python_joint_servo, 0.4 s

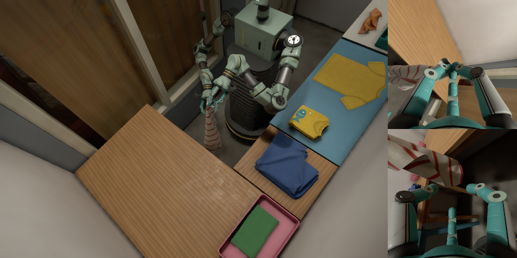R joints 19 36 -50 116 29 -41 -150, 494 -45 816, 66 62 -42, -29 -31 -91, 63, tips 0 -40 147, 34 20 147, -34 20 147. L joints 83 25 -59 123 83 -142 -53, 595 109 1191, 91 4 -41, 40 7 91, 0, tips 0 7 148, 1 -3 146, -8 -3 149. Torso joints 361. Base. Camera 1024 618 2204, -23 -42 -88, -68 72 -16
right.servo_j([0.339, 0.622, -0.873, 2.021, 0.509, -0.711, -2.619])
right.gripper.move(0.063)
right.move_thumb(0.000, -0.040, 0.147)
right.move_index(0.034, 0.020, 0.147)
right.move_middle(-0.034, 0.020, 0.147)
left.servo_j([1.446, 0.435, -1.028, 2.142, 1.441, -2.470, -0.934])
left.gripper.move(0.000)
left.move_thumb(0.000, 0.007, 0.148)
left.move_index(0.001, -0.003, 0.146)
left.move_middle(-0.008, -0.003, 0.149)
torso.move(0.361)
base.move(0.000, 0.000, 0.000)

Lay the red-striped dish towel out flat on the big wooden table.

right.servo_j([0.239, 0.625, -0.817, 2.073, 0.319, -0.603, -2.603])
left.servo_j([1.434, 0.430, -1.040, 2.136, 1.426, -2.476, -0.923])
left.gripper.move(0.045)
left.move_thumb(0.000, -0.023, 0.126)
left.move_index(-0.030, 0.017, 0.115)
left.move_middle(0.030, 0.016, 0.114)
